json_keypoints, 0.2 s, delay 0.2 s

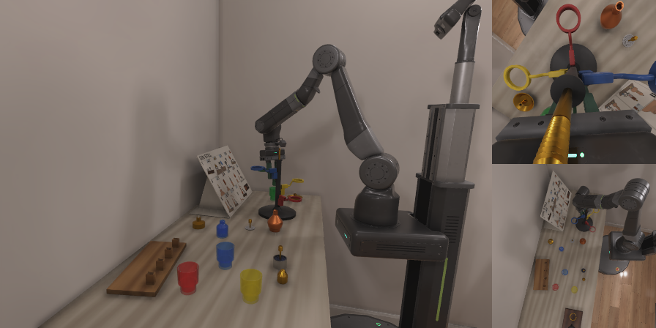R 426 -249 169, -9 12 -99, 80 60 0, 30. Base. Camera 447 1009 450, 8 -98 -18, -100 -9 2
{"arm": {"points": [436.7, -262.7, 287.5, 406.4, -263.8, 168.8, 446.2, -233.7, 168.8]}, "base": [0.0, 0.0, 0.000]}

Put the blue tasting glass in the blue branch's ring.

{"arm": {"points": [449.5, -267.3, 324.6, 401.3, -277.2, 206.3, 474.1, -224.5, 206.3]}, "base": [0.0, -0.1, 0.000]}
